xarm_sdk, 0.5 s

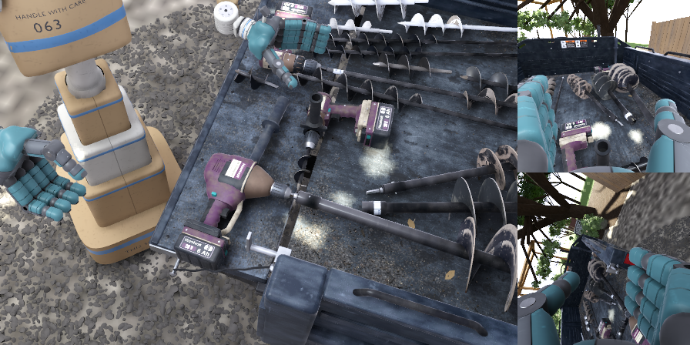R 644 -138 541, 78 55 -29, -2 -45 -90, 74, tips 0 -52 181, 43 48 183, 14 48 183, -14 48 183, -43 48 183. L 419 575 362, 84 54 -8, 54 -84 -1, 156, tips 0 96 180, 43 -93 184, 14 -93 184, -14 -93 184, -43 -93 184. Camera 1325 -66 1581, -44 25 -86, 45 89 2
right.set_servo_cartesian([644.2, -138.2, 541.2, -108.0, -19.7, -48.4])
right.set_gripper_position(401)
right.move_thumb(0.0, -51.6, 180.5)
right.move_index(42.7, 48.0, 183.4)
right.move_middle(14.2, 48.0, 183.4)
right.move_ring(-14.2, 48.0, 183.4)
right.move_little(-42.7, 48.0, 183.4)
left.set_servo_cartesian([419.1, 575.0, 361.7, -170.4, -85.3, 23.2])
left.set_gripper_position(850)
left.move_thumb(0.0, 96.2, 180.4)
left.move_index(42.7, -93.2, 183.6)
left.move_middle(14.2, -93.2, 183.6)
left.move_ring(-14.2, -93.2, 183.6)
left.move_little(-42.7, -93.2, 183.6)

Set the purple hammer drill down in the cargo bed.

finish()
